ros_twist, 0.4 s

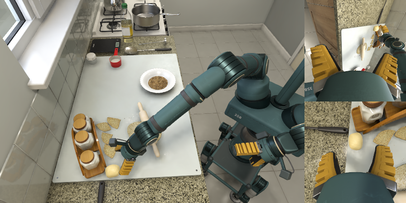R 748 -363 92, 49 -30 -82, -53 -85 0, 72. L 481 -13 202, 47 -53 -71, 47 -53 71, 87. Camera 900 -47 847, -47 -44 -76, -67 74 -1

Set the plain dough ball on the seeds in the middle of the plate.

right_twist: {linear: {x: 0.022, y: -0.013, z: -0.029}, angular: {x: 0.00, y: 0.00, z: 0.00}}
right_gripper: {position: 0.068}
left_twist: {linear: {x: 0.000, y: 0.000, z: 0.000}, angular: {x: 0.00, y: 0.00, z: 0.00}}
left_gripper: {position: 0.087}
